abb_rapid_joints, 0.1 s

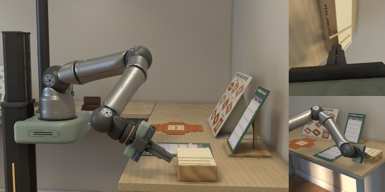R joints 14 74 -62 103 -47 -92 -36, 512 -423 861, 87 3 -50, 50 1 87, 1. Torso joints 509. Camera 545 -1537 1178, -9 99 -12, 100 9 0
MoveAbsJ [13.5,74.3,-62.4,103.3,-47.1,-92.0,-36.1], vmax, fine, tool0;
g_MoveTo 1.5;
Set_torso [508.7];

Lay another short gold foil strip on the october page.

g_MoveTo 0.0;
